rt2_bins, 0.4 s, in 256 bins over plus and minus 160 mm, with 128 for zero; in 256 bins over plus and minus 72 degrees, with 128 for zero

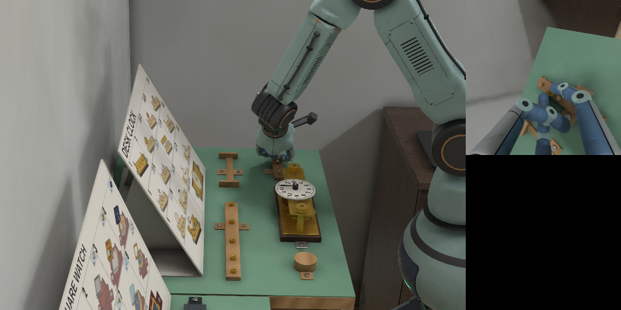R 308 -267 835, -11 -66 -74, 13 73 -67, 22, tips 0 29 102, 17 12 150, -7 4 147. Base. Camera 470 1387 1687, -3 -89 -46, -100 2 4

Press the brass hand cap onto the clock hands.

0 128 128 135 128 128 127 219 128 127 128 128 128 128 128 128 128 128 128 128
